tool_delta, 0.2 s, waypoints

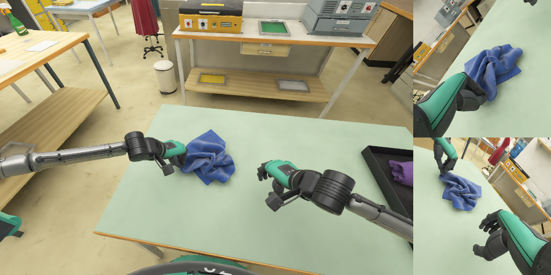R 182 495 239, -2 100 4, -28 -5 96, 40, tips 15 20 124, 21 74 125, 4 75 125, -13 75 122, -28 77 109. L -104 548 346, 0 100 0, -68 0 -73, 0, tips 15 -49 122, 22 -53 127, 4 -44 122, -13 -47 122, -28 -49 110. Base. Head 9 46. Camera 1382, -1 75 66, 100 1 0

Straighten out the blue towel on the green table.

R500500500500500500501t500500500i500500500m500500500r500500500l500500500 L500498504t503488492i498511495m500495500r500495500l499494500 B500500500
